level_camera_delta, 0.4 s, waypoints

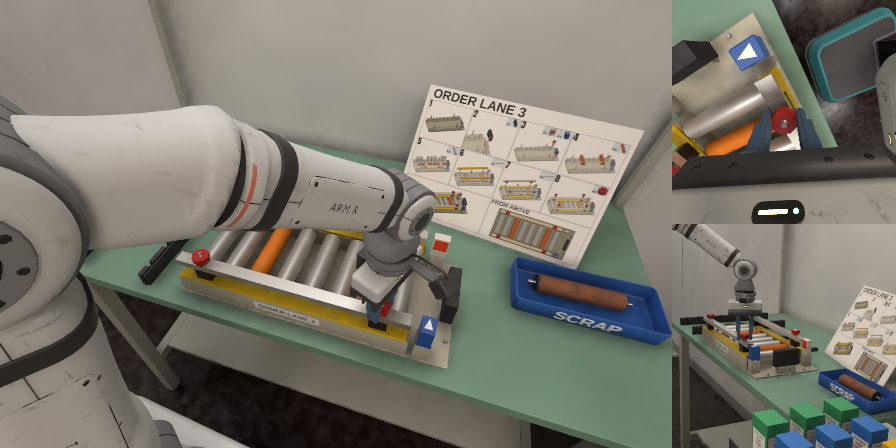R 78 513 324, 0 100 0, -66 0 -76, 29. Base. Camera 616, 1 71 71, 100 -1 0

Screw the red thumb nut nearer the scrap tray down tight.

R500500500500600500471
